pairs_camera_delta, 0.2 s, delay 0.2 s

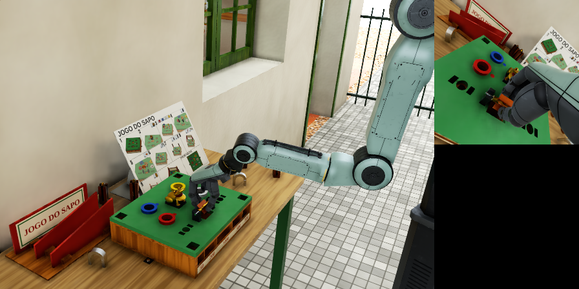R -43 193 1326, -4 90 43, -86 -26 44, 11, tips 19 40 148, 31 70 150, 8 70 149, -14 52 67. Base. Camera 857, 4 -91 -42

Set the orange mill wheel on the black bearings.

position x=+0 y=+3 z=+1 rotation rx=-0.1 ry=+0.0 rz=-0.2 grip=+7 thumb thumb_x=+0 thumb_y=-5 thumb_z=+0 index index_x=+0 index_y=+5 index_z=+0 middle middle_x=+0 middle_y=+6 middle_z=+0 ring ring_x=+0 ring_y=+0 ring_z=+0 | base forward=+0 left=+0 turn_left=+0.0
